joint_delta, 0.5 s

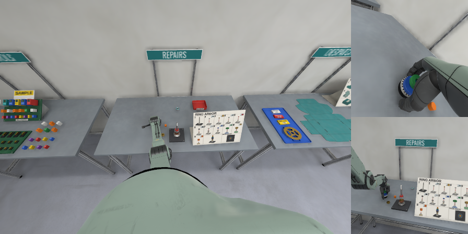R joints 4 33 42 -2 -38 2, 774 -32 19, 0 0 -100, 100 -10 0, 71, tips 19 11 149, 31 101 150, 8 101 150, -14 48 78. Torso joints 839. Base. Head -18 51. Camera 103 -24 954, 60 -20 -78, -31 -95 0

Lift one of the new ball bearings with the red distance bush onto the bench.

R503480565504455494505t500497500i500504500m500503500r500500502 B500500500
